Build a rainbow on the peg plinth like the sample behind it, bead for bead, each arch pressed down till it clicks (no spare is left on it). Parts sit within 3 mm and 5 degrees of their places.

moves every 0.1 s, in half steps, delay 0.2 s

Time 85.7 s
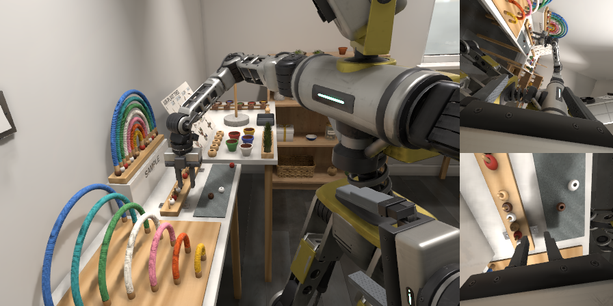C524 R461626469499600500599501488031e506539515 L535563328474525593484404522110e621547284

R547536518
R524540509
R508526504
hold
hold
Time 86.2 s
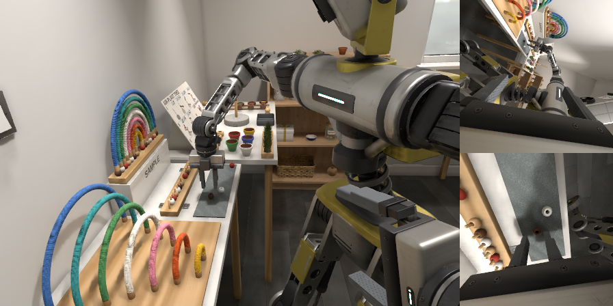C524 R477634475500600500599500488031e516537520 L535563328474525593484404522110e621547284

hold
R498518498
R500536498
R500540498
R500530500
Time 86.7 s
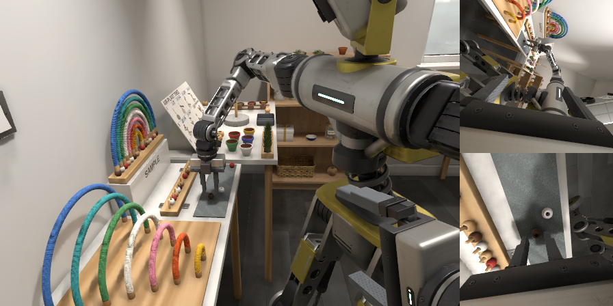C524 R477637475500600500599500488031e515538519 L535563328474525593484404522110e621547284

R500516502
R500506500
hold
R500500500500500500484
hold
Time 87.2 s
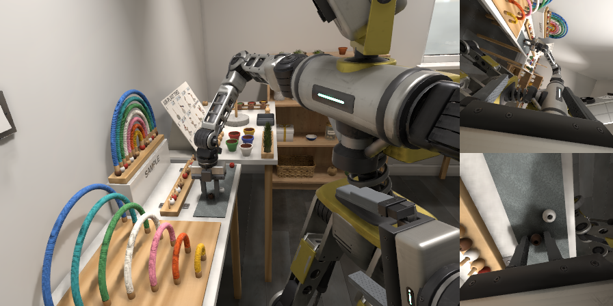C524 R477643475500600500599500488031e511540517 L535563328474525593484404522110e621547284

hold
hold
R500496500
R500476500500500500493
R498452498500500500504
R488436493
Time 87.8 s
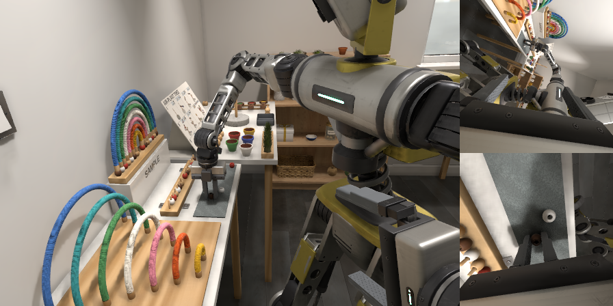C524 R477642475500600500599500488020e511540517 L535563328474525593484404522110e621547284

R475432487
R457448474
R438470463
R422488456
R416496452e420514460
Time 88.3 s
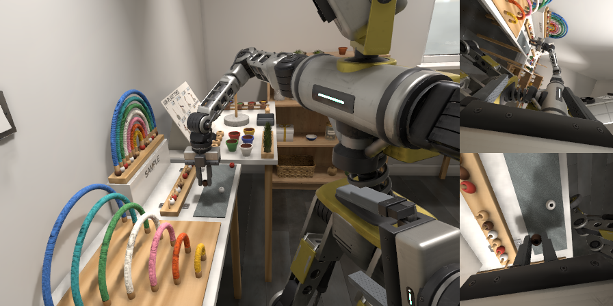C524 R472627472500600500599500488020e514537519 L535563328474525593485404522110e621547284

R416500450e420508452 Le502508502
R420502454e428504450
R440512465
R459516476
R481512489
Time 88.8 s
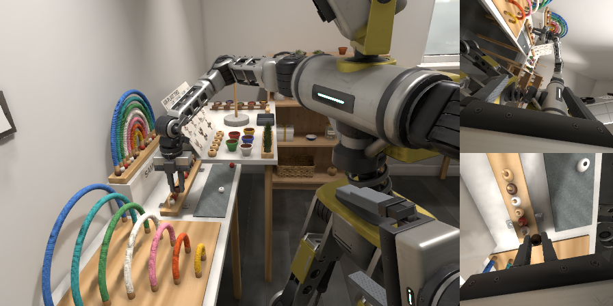C524 R450626460500600500599500488020e494541508 L535563328474525593484404522110e621548284

hold
R500500500
hold
hold
R500504500
R500510498
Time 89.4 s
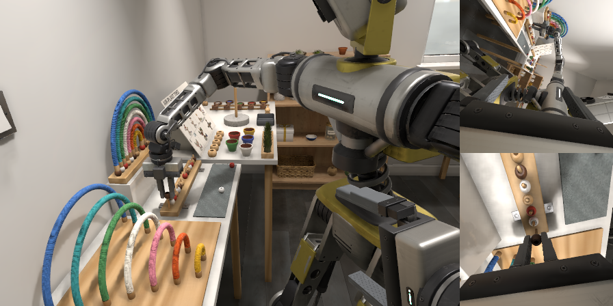C524 R445628457500600500599500488020e490542503 L535563328474525593484404522110e621548284

R500522498
R500532500
R500540502
R500540500500500500511
R500526500
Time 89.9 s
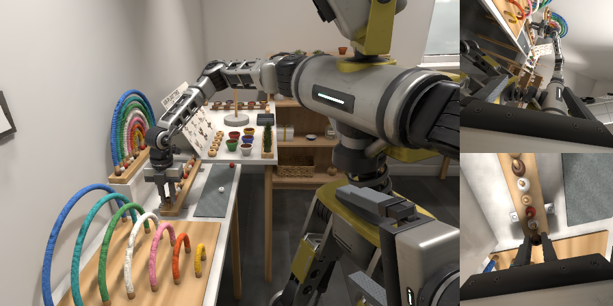C524 R445634456500600500599500487020e488543502 L535563328474525593484404522110e621548284

hold
hold
R500496500
R500474500
R500448500
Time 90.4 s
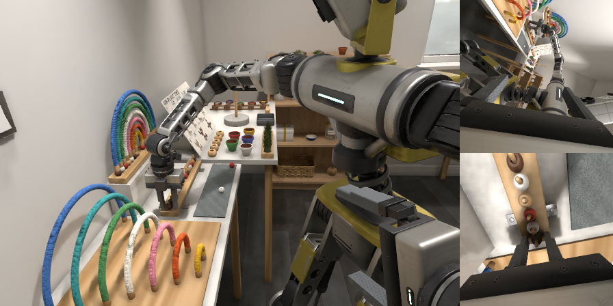C524 R445638456500600500599500487031e487545500 L535563328474525593484404522110e621548284

R500424500
R502412494
R511428479
R522456459
R533480434
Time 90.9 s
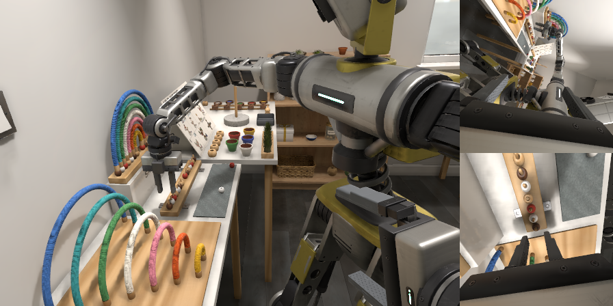C524 R445621455500600500599500487031e491541504 L535563328474525593484404522110e621548284

R542494416e467494470
R547500406
R547500406
R547500406
R547500406
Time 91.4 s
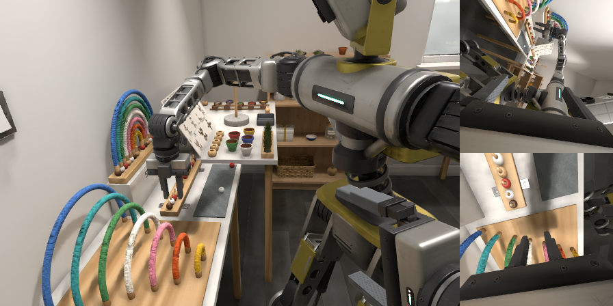C524 R455617435500600500599500487031e485539499 L535563328474525593484404522110e621548284

R547502406
R547502408
R547500408
R544502412e468506416
R535506430
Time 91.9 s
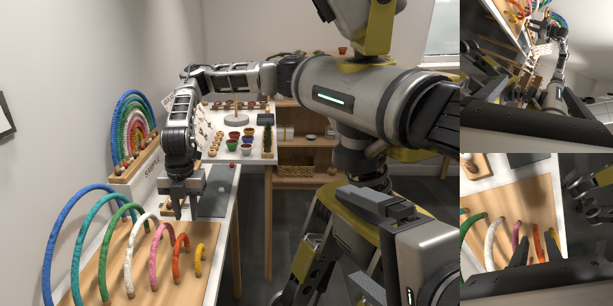C524 R468617410500600500599500487031e473542481 L535563328474525593484404522110e621548284

R525508449
R513508475
hold
hold
hold
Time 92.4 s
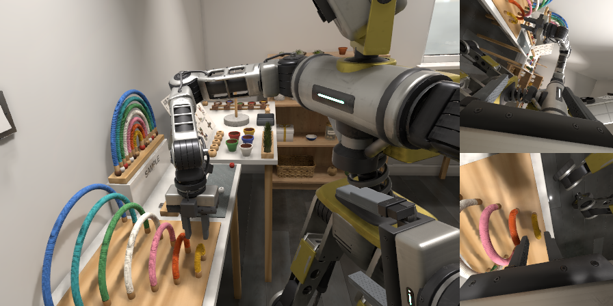C524 R475619396500600500599500487031e468545465 L535563328474525593484404522110e621548284

R500500500500498500500
R500504500
R500530500500500500500
R500554498
R500558498
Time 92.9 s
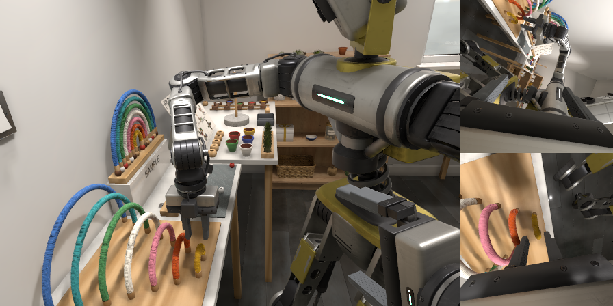C524 R475620396500600500599500488031e468545465 L535563328474525593484404522110e621548284

R502544500
R502524500
hold
hold
R500500500500500500469
